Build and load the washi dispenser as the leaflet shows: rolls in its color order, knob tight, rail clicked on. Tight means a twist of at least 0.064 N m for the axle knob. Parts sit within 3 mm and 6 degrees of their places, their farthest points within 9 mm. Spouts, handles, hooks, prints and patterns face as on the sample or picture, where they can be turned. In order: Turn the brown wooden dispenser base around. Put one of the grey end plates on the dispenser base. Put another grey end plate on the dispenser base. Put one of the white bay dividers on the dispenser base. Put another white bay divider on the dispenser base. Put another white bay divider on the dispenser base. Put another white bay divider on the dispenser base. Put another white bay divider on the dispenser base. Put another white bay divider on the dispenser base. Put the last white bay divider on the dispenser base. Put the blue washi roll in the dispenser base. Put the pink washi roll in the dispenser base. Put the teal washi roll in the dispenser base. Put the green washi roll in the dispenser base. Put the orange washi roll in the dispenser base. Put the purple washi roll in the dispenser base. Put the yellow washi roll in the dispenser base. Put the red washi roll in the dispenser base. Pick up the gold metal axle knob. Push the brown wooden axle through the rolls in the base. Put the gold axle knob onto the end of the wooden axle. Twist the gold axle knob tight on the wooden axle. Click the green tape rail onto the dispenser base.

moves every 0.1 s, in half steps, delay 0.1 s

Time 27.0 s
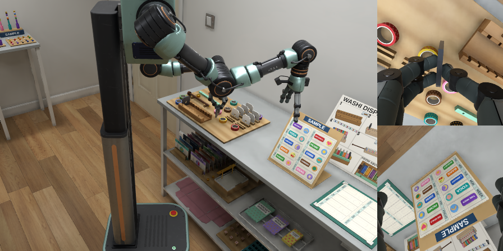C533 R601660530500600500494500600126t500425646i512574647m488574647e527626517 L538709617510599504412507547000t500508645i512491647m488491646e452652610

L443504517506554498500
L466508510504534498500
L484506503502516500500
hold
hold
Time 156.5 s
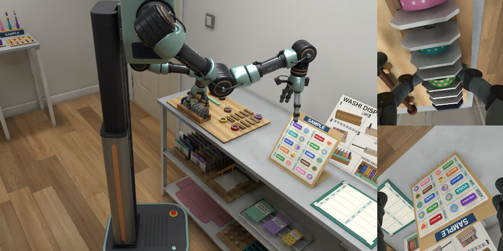C533 R601660530500600500494500600126t500425646i512574647m488574647e527626517 L510720636483595526410496457058t500528649i512429647m488476650e442649618

L498504500
hold
hold
hold
Lt500507499m500493500
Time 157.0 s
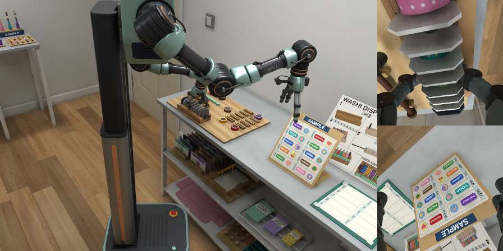C533 R601660530500600500494500600126t500425646i512574647m488574647e527626517 L510721636483595526410496457058t500528649i512429647m488476650e442649618

Lt500508499
Lm500493500
Lt500509499m500493500
Lt500509500m500491501
Lt500506500m500491501
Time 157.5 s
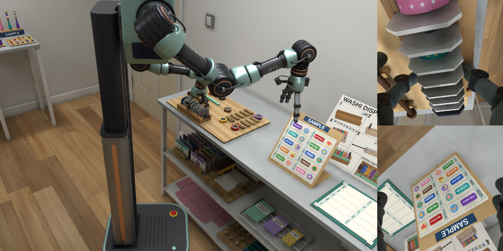C533 R601660530500600500494500600126t500425646i512574647m488574647e527626517 L510721636483595526410496457069t500536648i512429647m488470649e442649618

Lt500502500
Lt500498499m500500499
Lt500495499m500501499
Lt500494499
Lt500495499m500501499
